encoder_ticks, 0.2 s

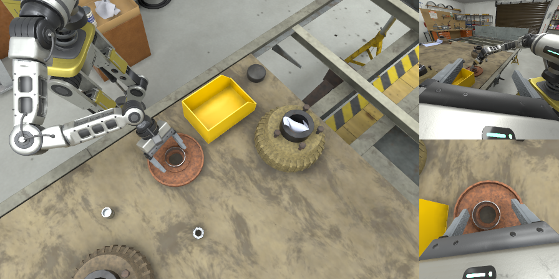R joints 5 67 -15 114 -147 73 64, 451 -437 64, 52 -30 -80, -52 -85 -2, 94. L joints 53 33 -23 90 -49 85 -62, 434 96 364, -25 -97 -7, -95 26 -19, 110. Torso joints 415. Camera 605 -778 969, -4 42 -91, 99 11 1
2108,2810,1881,3349,380,2877,2780,94,2655,2423,1790,3067,1496,3018,1339,110,415

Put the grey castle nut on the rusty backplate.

2129,2828,1897,3249,429,2813,2702,90,2655,2423,1790,3067,1496,3018,1340,110,415
